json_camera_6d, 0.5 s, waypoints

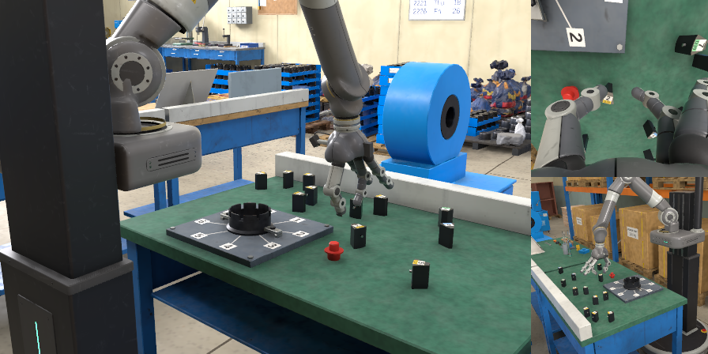R 196 58 1369, 8 94 32, 69 -29 67, 42, tips 0 -34 176, 30 123 159, 0 31 178, -30 123 158. Base. Camera 512, -1 -96 -26
{"arm": {"position": [0.196, 0.058, 1.369], "rotation": [-0.723, -0.171, 0.669, 0.686, -0.285, 0.669], "gripper": 0.042, "thumb": [0.000, -0.034, 0.176], "index": [0.030, 0.123, 0.159], "middle": [0.000, 0.031, 0.178], "ring": [-0.030, 0.123, 0.158]}, "base": [0.000, 0.000, 0.000]}

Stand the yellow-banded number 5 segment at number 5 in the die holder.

{"arm": {"position": [0.236, 0.084, 1.274], "rotation": [-1.000, 0.012, -0.004, -0.008, -0.342, 0.940], "gripper": 0.042, "thumb": [0.000, -0.034, 0.176], "index": [0.030, 0.125, 0.157], "middle": [0.000, 0.031, 0.178], "ring": [-0.030, 0.125, 0.158]}, "base": [0.000, 0.000, 0.000]}
